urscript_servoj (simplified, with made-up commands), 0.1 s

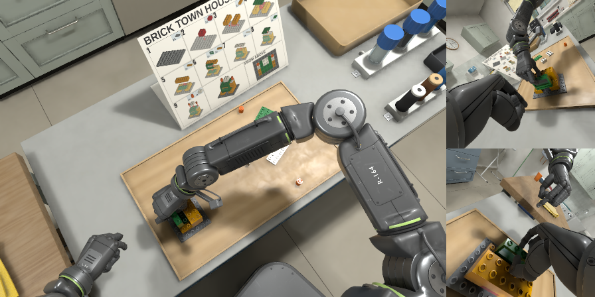R joints 99 29 -113 95 111 -34 -21, 515 3 920, 1 4 -100, 25 97 4, 9, tips 15 23 90, 16 51 92, 6 38 53, -9 36 47, -18 35 42. L joints 86 57 -91 98 128 -44 -47, 528 134 976, 2 -32 -95, -32 89 -31, 0, tips 17 -37 67, 15 -40 104, 5 -37 62, -8 -34 55, -19 -32 50. Torso joints 690. Base. Camera 323 29 1733, 25 -28 -93, -73 -68 1
right: servoj([1.7341, 0.5084, -1.9671, 1.6632, 1.9363, -0.5869, -0.3744])
right: rq_move(228)
right: set_thumb([0.015, 0.023, 0.090])
right: set_index([0.016, 0.051, 0.092])
right: set_middle([0.006, 0.038, 0.053])
right: set_ring([-0.009, 0.036, 0.047])
right: set_little([-0.018, 0.035, 0.042])
left: servoj([1.5033, 0.9863, -1.5911, 1.7063, 2.2375, -0.7613, -0.8255])
left: rq_move(255)
left: set_thumb([0.017, -0.037, 0.067])
left: set_index([0.015, -0.040, 0.104])
left: set_middle([0.005, -0.037, 0.062])
left: set_ring([-0.008, -0.034, 0.055])
left: set_little([-0.019, -0.032, 0.050])
set_torso([0.690])
set_base([0.000, 0.000, 0.0000])

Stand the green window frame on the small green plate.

right: servoj([1.8321, 0.5675, -2.0184, 1.7520, 1.9034, -0.5645, -0.2420])
right: rq_move(188)
right: set_thumb([0.014, 0.014, 0.091])
right: set_index([0.015, 0.063, 0.092])
right: set_middle([0.006, 0.037, 0.058])
right: set_ring([-0.009, 0.035, 0.050])
right: set_little([-0.018, 0.034, 0.045])
left: servoj([1.5273, 0.9156, -1.6287, 1.7468, 2.1630, -0.6797, -0.7083])
left: set_thumb([0.017, -0.037, 0.068])
left: set_index([0.014, -0.040, 0.104])
set_base([0.000, 0.000, 0.0002])
